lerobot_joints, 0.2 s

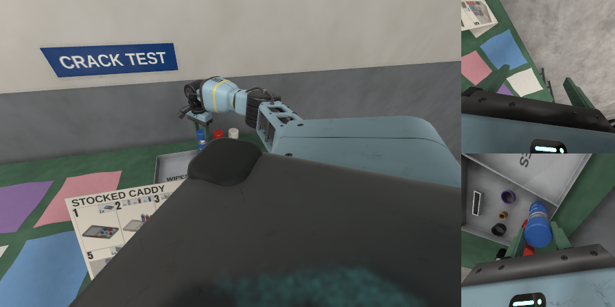R joints 81 62 -73 53 -98 86 -90, 484 -613 174, 1 -1 -100, 99 -16 1, 49. L joints 114 35 -76 69 94 -116 37, 525 273 463, 0 0 -100, 0 100 0, 110. Torso joints 512. Base. Head -63 41. Camera 57 -75 645, 34 -67 -66, -89 -45 0
{"right_j1.pos": 81.1, "right_j2.pos": 61.6, "right_j3.pos": -73.0, "right_j4.pos": 52.9, "right_j5.pos": -97.7, "right_j6.pos": 85.7, "right_j7.pos": -90.2, "right_grip.pos": 45, "left_j1.pos": 113.9, "left_j2.pos": 34.6, "left_j3.pos": -76.1, "left_j4.pos": 69.3, "left_j5.pos": 94.4, "left_j6.pos": -115.6, "left_j7.pos": 37.3, "left_grip.pos": 100, "t1.pos": 512.4, "forward.pos": 0.0, "left.pos": 0.0, "turn_left.pos": 0.0, "pan.pos": -63.0, "tilt.pos": 41.4}

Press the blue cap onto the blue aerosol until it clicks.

{"right_j1.pos": 80.1, "right_j2.pos": 61.3, "right_j3.pos": -73.1, "right_j4.pos": 52.5, "right_j5.pos": -97.5, "right_j6.pos": 84.6, "right_j7.pos": -90.3, "right_grip.pos": 36, "left_j1.pos": 113.9, "left_j2.pos": 34.6, "left_j3.pos": -76.1, "left_j4.pos": 69.4, "left_j5.pos": 94.4, "left_j6.pos": -115.6, "left_j7.pos": 37.3, "left_grip.pos": 100, "t1.pos": 512.5, "forward.pos": 0.0, "left.pos": 0.0, "turn_left.pos": 0.0, "pan.pos": -62.8, "tilt.pos": 41.4}
